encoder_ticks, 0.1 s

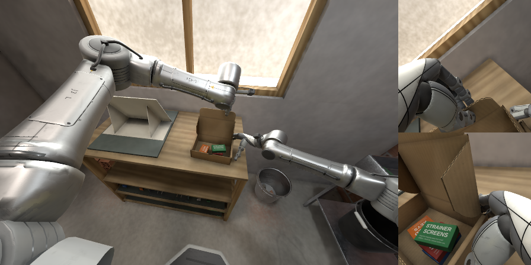R joints 49 51 -65 105 67 -30 62, 637 -70 835, -26 66 -70, 96 27 -10, 104, tips 7 -24 127, 25 126 126, 6 126 127, -11 127 123. L joints 100 37 -94 101 62 -67 91, 704 -26 1025, 0 1 -100, -100 7 0, 7, tips 17 -39 135, 25 -61 136, 7 -63 135, -11 -64 131. Torso joints 693. Base. Head 10 43. Camera 138 13 1397, 72 13 -68, 18 -98 0
2600,2632,1305,3238,2808,1708,2754,104,7,-24,127,25,126,126,6,126,127,-11,127,123,3184,2467,984,3199,2750,1284,3087,7,17,-39,135,25,-61,136,7,-63,135,-11,-64,131,693,0,0,2048,2163,2534

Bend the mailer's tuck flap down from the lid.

2599,2631,1305,3238,2811,1708,2752,104,7,-24,126,25,125,126,6,126,127,-11,127,123,3180,2473,981,3220,2727,1279,3110,0,18,-44,135,25,-55,136,7,-58,135,-11,-59,131,693,0,0,2048,2163,2535
